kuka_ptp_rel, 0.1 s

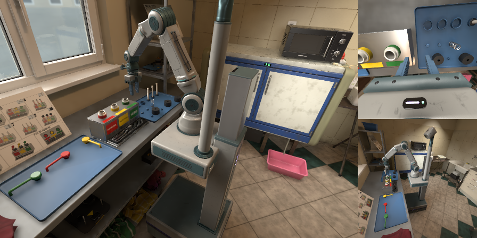R joints -14 23 -26 112 13 48 -22, 508 -55 984, 0 0 -100, 6 -100 0, 42. Torso joints 527. Base. Camera -289 776 1483, 41 -74 -52, -86 -51 5

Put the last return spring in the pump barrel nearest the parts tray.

PTP_REL {A1 2.89, A2 1.53, A3 -0.12, A4 -0.29, A5 1.24, A6 -0.93, A7 -3.79}
